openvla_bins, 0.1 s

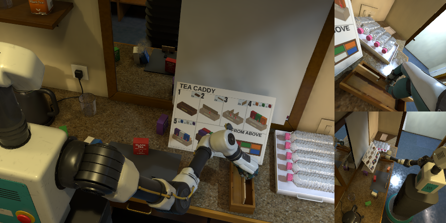R 304 248 1415, 0 73 68, 99 11 -11, 0, tips 15 38 124, 24 53 125, 6 54 125, -10 43 56, -22 42 51. Base. Camera 1230, 3 -73 -68

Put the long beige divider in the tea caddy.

128 129 130 128 128 128 0 128 128 128 128 128 128 128 128 128 128 128 128 128 128 128 128 128 128
